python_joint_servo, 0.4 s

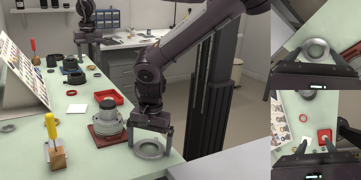R joints 88 49 -115 114 -66 -12 63, 386 -199 182, 0 0 -100, -100 1 0, 62. L joints 57 51 -111 99 -44 -27 -5, 321 237 14, 0 0 -100, 70 -71 0, 110. Torso joints 918. Base. Camera 611 774 471, -38 -84 -40, -91 41 1
right.servo_j([1.529, 0.856, -2.001, 1.993, -1.153, -0.217, 1.106])
right.gripper.move(0.062)
left.servo_j([0.993, 0.897, -1.942, 1.729, -0.769, -0.464, -0.086])
left.gripper.move(0.110)
torso.move(0.918)
base.move(0.000, 0.000, 0.000)

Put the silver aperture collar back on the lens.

left.gripper.move(0.080)
